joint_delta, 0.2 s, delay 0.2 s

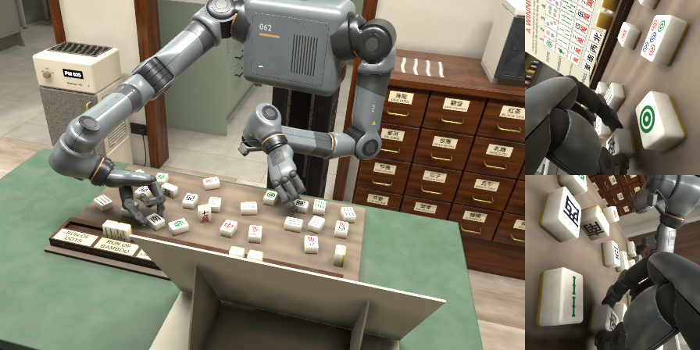R joints 53 30 -27 50 102 -101 -136, 621 -136 33, 19 55 -81, -83 53 16, 13, tips 16 25 123, 25 64 124, 6 44 73, -13 40 65. L joints 1 8 -48 111 -53 -108 41, 422 146 33, -5 57 -82, -94 -31 -16, 11, tips 16 -27 123, 25 -65 124, 6 -44 71, -13 -41 63. Torso joints 613. Base. Camera 1302 377 675, -79 -29 -53, -37 93 5

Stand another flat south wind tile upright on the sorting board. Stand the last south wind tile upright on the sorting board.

R500501500502500500502487t502513497i499488497m500500496r500500496 L516501502532509477475489t503489498i499511497m500500496r500500496 B500500500
